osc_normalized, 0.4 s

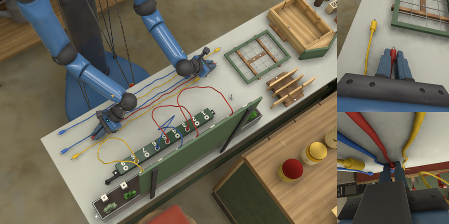R 436 -238 18, 2 -77 -64, 100 2 0, 12. L 425 388 18, -1 77 -64, 100 1 0, 15. Base. Camera 997 -348 1620, -28 25 -93, 56 83 6

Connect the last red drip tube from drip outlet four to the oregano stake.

[0.000, -0.001, 0.058, 0.042, -0.056, 0.027, 1.00, 0.001, -0.002, 0.064, -0.041, -0.052, -0.025, 0.99, 0.000, 0.000, 0.000]
